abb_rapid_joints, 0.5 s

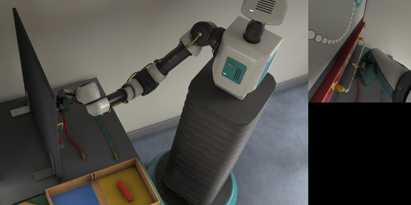R joints 33 24 76 -18 -100 113, 514 -533 211, 40 -14 -90, -49 -86 -9, 2, tips 18 34 106, 18 57 108, 7 46 62, -10 43 56, -22 42 51. Torso joints 392. Base. Camera 1317 264 1681, -58 -27 -77, -56 82 13
MoveAbsJ [32.8,24.2,76.0,-17.9,-99.5,113.0], vmax, fine, tool0;
g_MoveTo 2.4;
Set_thumb [18.0,34.0,106.2];
Set_index [18.3,57.0,108.4];
Set_middle [6.6,45.6,62.1];
Set_ring [-9.8,43.1,56.0];
Set_little [-22.0,41.8,50.8];
Set_torso [391.5];
Set_base [0.0,0.0,0.0];

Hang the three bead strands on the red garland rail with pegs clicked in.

MoveAbsJ [36.4,23.3,68.9,-19.2,-95.6,113.1], vmax, fine, tool0;
g_MoveTo 0.4;
Set_thumb [18.1,38.1,104.1];
Set_index [19.1,51.1,105.3];
Set_middle [6.6,45.6,62.0];
Set_ring [-9.9,43.0,55.8];
Set_little [-21.4,41.9,51.3];
Set_base [0.0,-0.1,0.0];
